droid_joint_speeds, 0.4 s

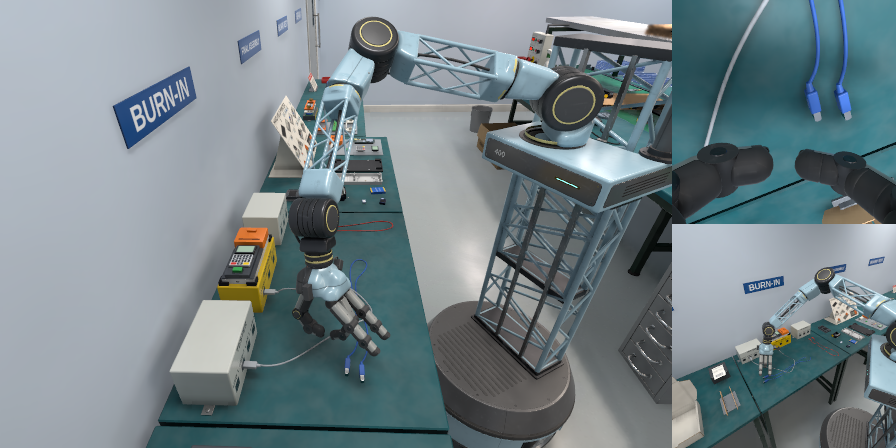R joints 35 74 54 95 -61 39 -88, 774 97 86, 6 30 -95, -62 76 20, 15, tips 0 -20 158, 30 125 157, 0 18 160, -30 125 157. Torso joints 658. Base. Camera 990 620 756, -35 -76 -55, -90 43 -2

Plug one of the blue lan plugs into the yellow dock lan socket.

[0.03, -0.04, -0.04, 0.22, -0.14, -0.06, -0.22, 0.90, 0.000, 0.000, 0.000, 0.000, 0.000, 0.000, 0.000, 0.000, 0.000, 0.000, 0.000, 0.000, 0.000, 0.000, 0.000, 0.000]
